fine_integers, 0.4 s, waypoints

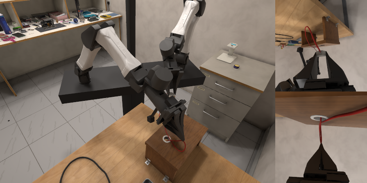R 596 45 183, 88 37 -30, -38 92 1, 0. L 360 109 162, 87 -11 -48, 12 99 -1, 25. Camera 842 -162 622, -74 17 -65, 22 98 1
59640,4521,18264,-3603,18518,2831,0,35994,10926,16171,1182,20647,-910,2531

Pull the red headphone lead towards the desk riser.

57425,3110,14030,-3822,19045,2642,0,35996,10905,16184,1212,20700,-936,2368
